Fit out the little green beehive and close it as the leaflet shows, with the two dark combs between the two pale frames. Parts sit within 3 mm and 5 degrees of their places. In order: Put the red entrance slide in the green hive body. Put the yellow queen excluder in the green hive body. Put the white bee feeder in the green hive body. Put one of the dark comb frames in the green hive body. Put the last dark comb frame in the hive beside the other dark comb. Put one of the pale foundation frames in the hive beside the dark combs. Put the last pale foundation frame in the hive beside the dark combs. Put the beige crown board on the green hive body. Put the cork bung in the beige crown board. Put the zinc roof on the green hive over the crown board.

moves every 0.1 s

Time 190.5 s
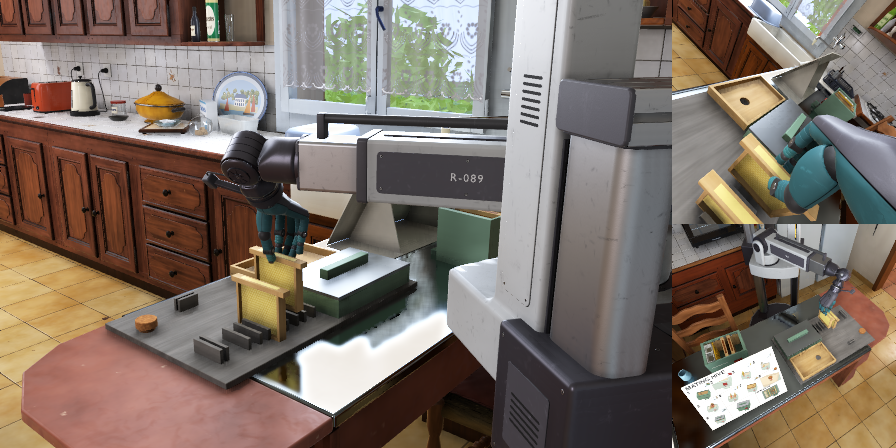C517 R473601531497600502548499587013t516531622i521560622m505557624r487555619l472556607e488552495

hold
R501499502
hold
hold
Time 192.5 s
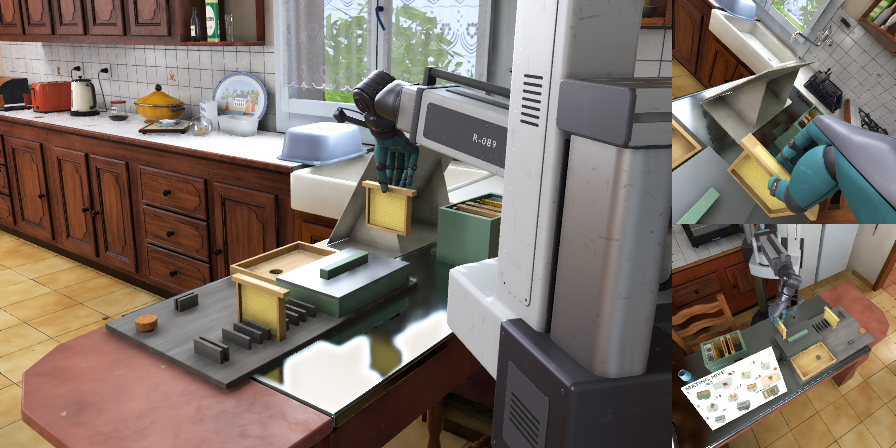C517 R531582585496600501552501585013t516531622i521560622m505557624r487555619l472556607e534536538

R543491537500501499500
R544492538
R544492537500501500500
R544492537
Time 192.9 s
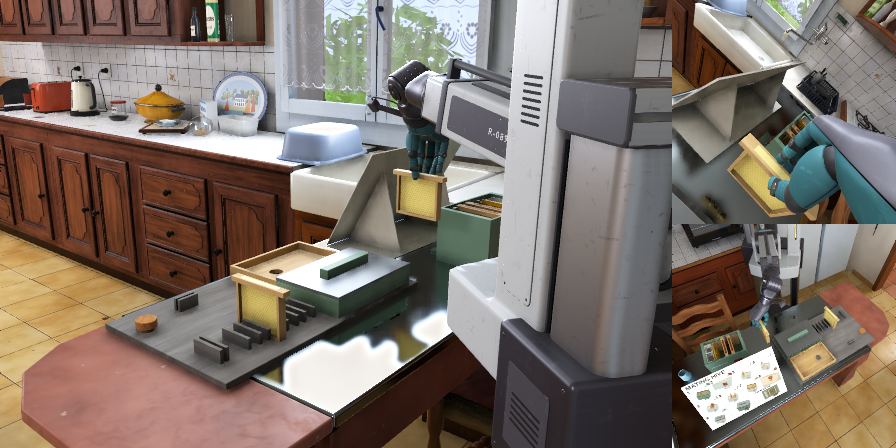C517 R549578600496600500553502585013t516531622i521560622m505557624r487555619l472556607e548533551

R544492536501502500500
R545493536
R545494535
R545495535500501500500
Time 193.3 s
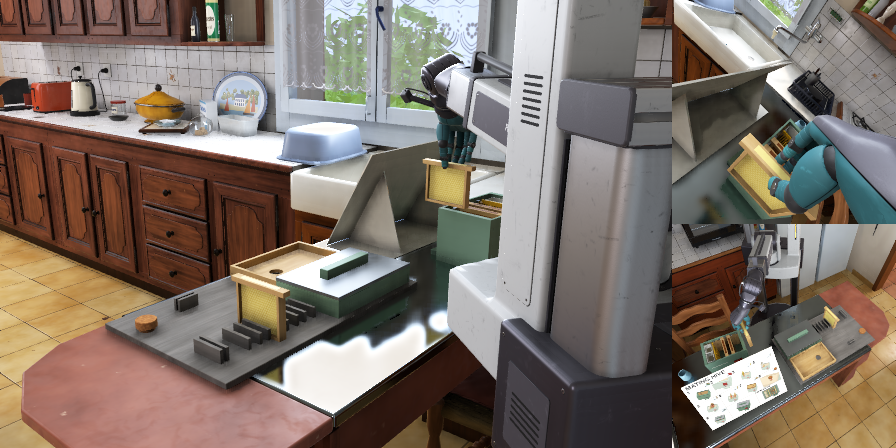C517 R568575614496600501554502584013t516531622i521560622m505557624r487555619l472556607e563530564

R544496534
R546497535
R546499533500501499500
R546501533
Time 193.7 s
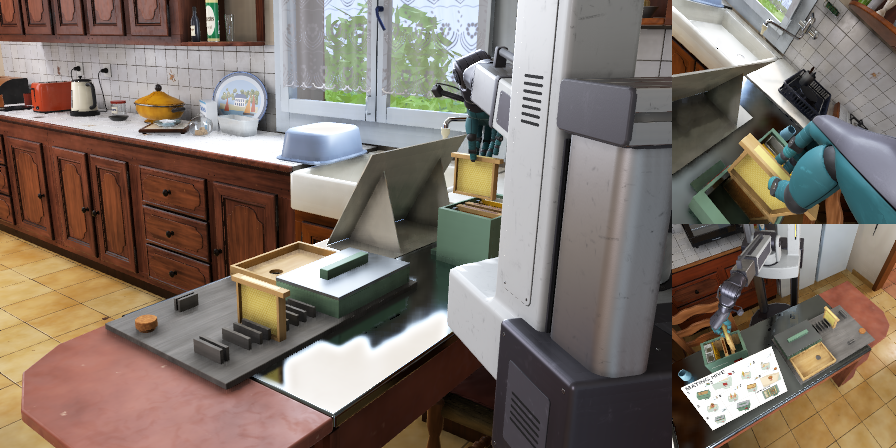C517 R587574628496600500556502583013t516531622i521560622m505557624r487555619l472556607e577529577

R542505530501502500500
R537509526
R526513518
R515515511
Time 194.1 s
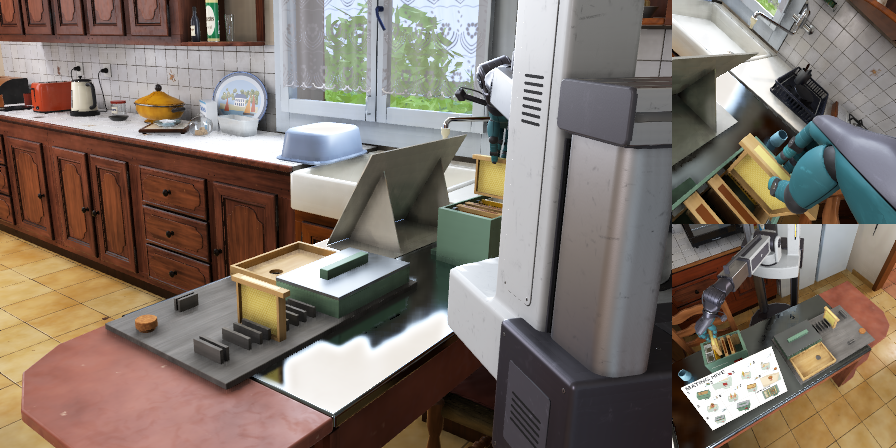C517 R600578637496600501557502582013t516531622i521560622m505557624r487555619l472556607e590531587

R506511504
hold
hold
R500500501
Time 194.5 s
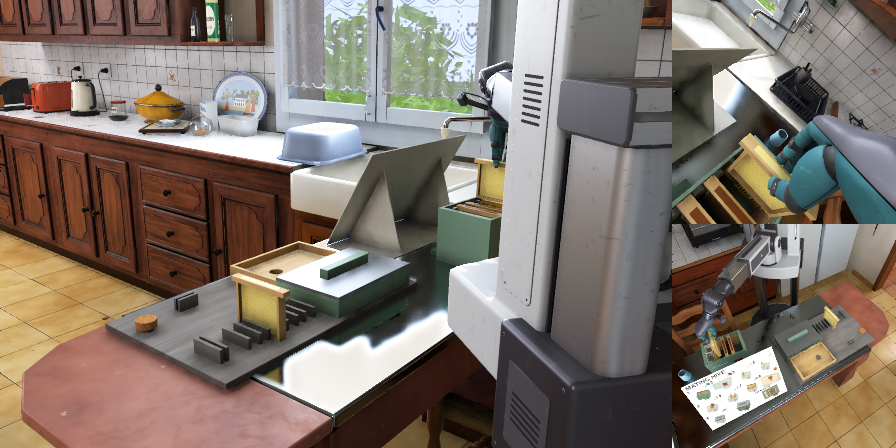C517 R601580638496600501557501582013t516531622i521560622m505557624r487555619l472556607e591534588

R500502501
R500510500500501499500
R500520498
R499528498501501500500t499522491m500489494r501498499
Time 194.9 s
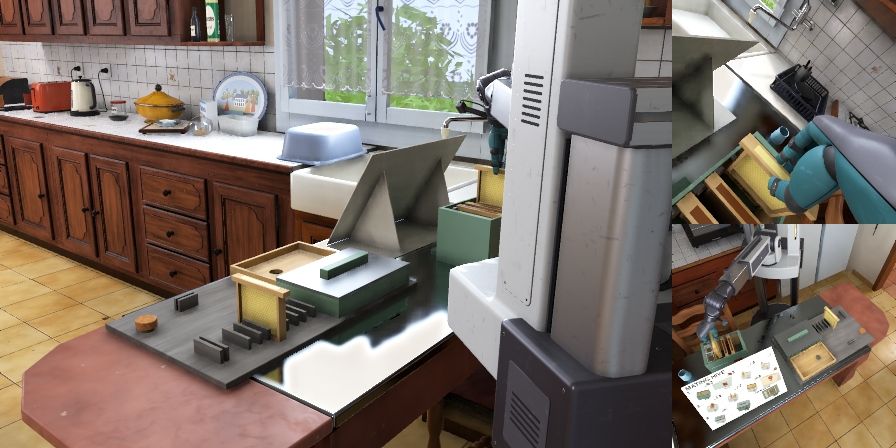C517 R601586637497600501558501582013t516531622i521560622m505557624r487555619l472556607e590537587

R499531500502501500500
R500532500503500499500
R500530500504500499500
R499525500
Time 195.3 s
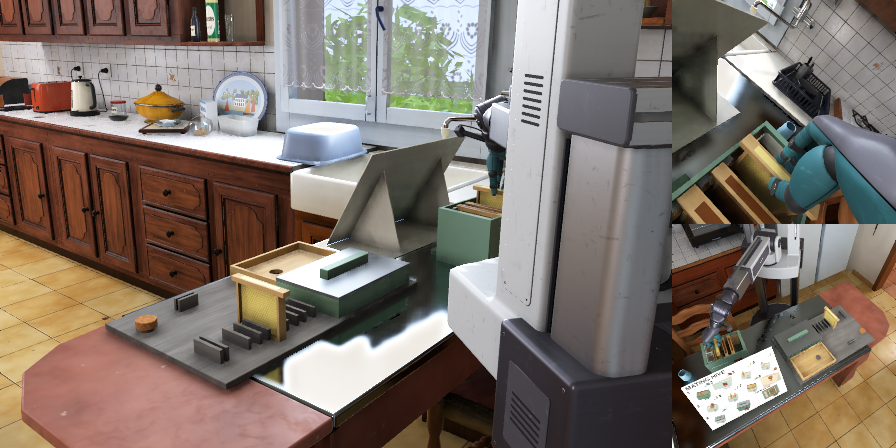C517 R601599637498600506558497581013t515531622i521560622m504557623r488555619l472556607e590549585

R500519500502500499500
R500513500
R500507500
R501503500
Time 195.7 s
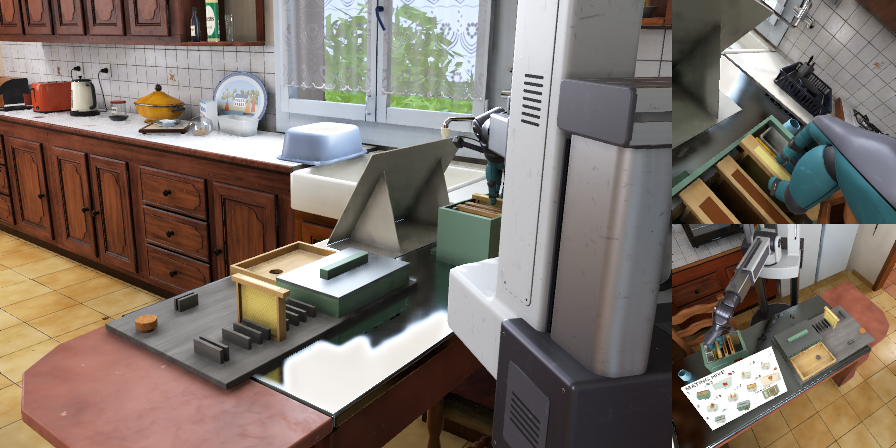C517 R601603637498600507558495581013t515531622i521560622m504557623r488555619l472556607e589555584

R502503499
R501503499
R500504501499500499500
R500504502498500498500
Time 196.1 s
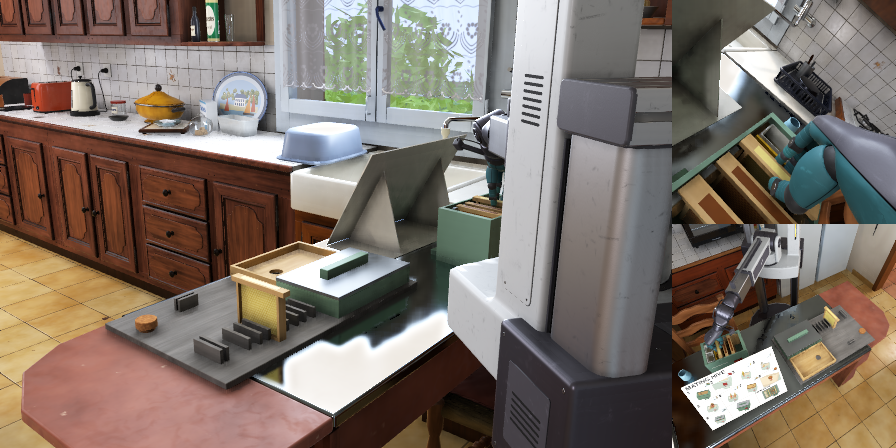C517 R601605637499600506558495581013t515531622i521560622m504557623r488555619l472556607e589556584

R500505502
R499505501499500499500
R500504500
hold
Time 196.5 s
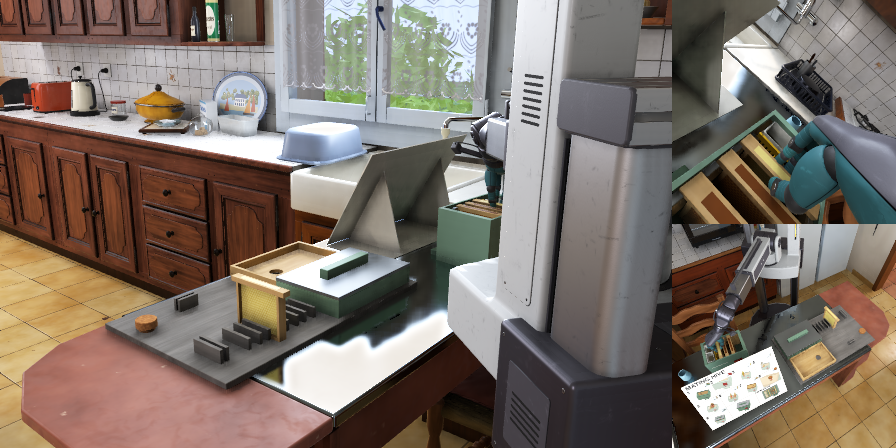C517 R601606637501600505558495581013t515531622i521560622m504557623r488555619l472556607e589557585

hold
R500500501
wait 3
R500500500
hold
Rt501522491m501489495r500499500
hold
hold
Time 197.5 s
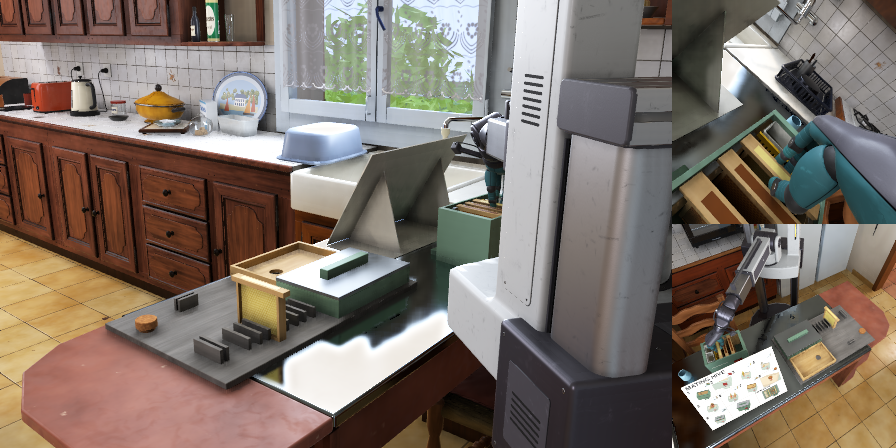C517 R601606637501600505558495581013t515531622i521560622m504557623r488555619l472556607e589557585

Rt496496500i500504501m500504500r501504500l500504500
Rt496494500
Rt496492500i499504501m500504500
Rt497492500i499504501m500504500r501504500l501504500
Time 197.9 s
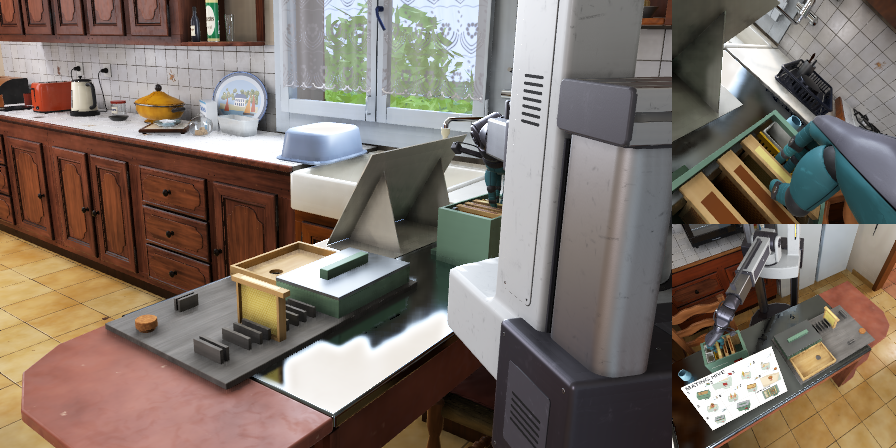C517 R601606637501600505558495581019t512529622i521564623m504561623r489559619l472559608e589557585

R500501500t499492500i500504500m500504499r500504500l501504500
Rt500493501
Rt501494502i502504500m499505500r499504500l501504500
Rt502494503m499507502r499504500
Rt503496503i502504500m499508502r498504500l500503500
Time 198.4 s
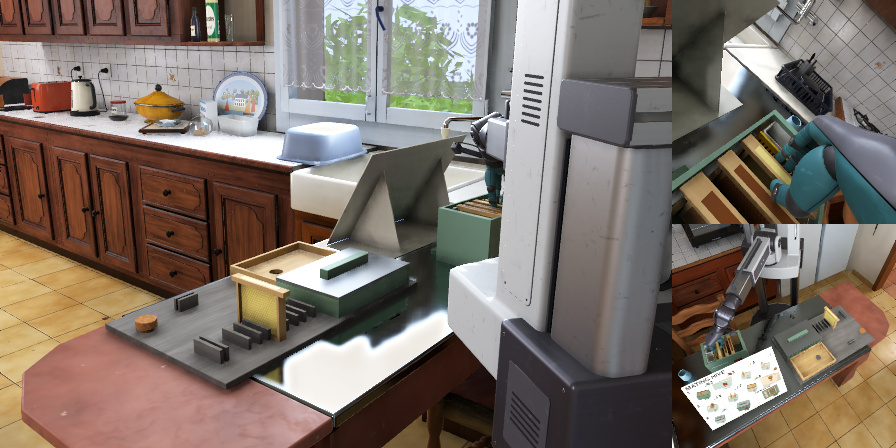C517 R601606637501600505558495581020t512530621i522566623m504563622r489563619l473565608e588557585

Rt504497502m499507502r498504499l499503500
Rt505497502i500504500m500506502r499504500l499503500
Rt504497501i499500500m500504502r500506500l499503500
R501501501t503496500i498498500m501502502r501506502
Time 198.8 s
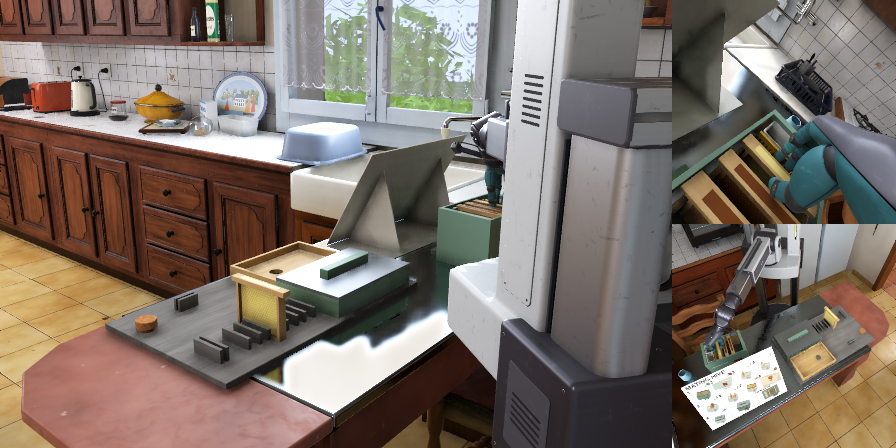C517 R601606637501600505558495581020t515531622i522568623m504564622r487566618l472568608e588557585

R501497502t502494499i498496499m501501501r502504501
R500491502t501492499m501501501r502502501l500501500
R500484501t500492499i500499500m500500501r502501501
R500481500t498499499i501500500m499500500r500498500
